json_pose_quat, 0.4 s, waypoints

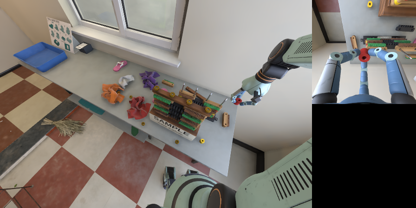R 411 -152 325, -1 0 -100, 77 64 -1, 23, tips 0 -19 146, 17 10 146, -17 10 147. Base. Camera 42 220 774, 54 8 -84, 14 -99 0
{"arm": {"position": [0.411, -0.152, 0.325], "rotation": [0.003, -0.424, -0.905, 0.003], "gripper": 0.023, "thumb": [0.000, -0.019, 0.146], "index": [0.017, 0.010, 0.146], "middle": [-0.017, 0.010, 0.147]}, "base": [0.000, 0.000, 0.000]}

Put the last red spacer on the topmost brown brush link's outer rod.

{"arm": {"position": [0.435, -0.170, 0.314], "rotation": [-0.003, -0.424, -0.906, 0.005], "gripper": 0.009, "thumb": [0.000, -0.013, 0.144], "index": [0.010, 0.007, 0.142], "middle": [-0.009, 0.006, 0.143]}}
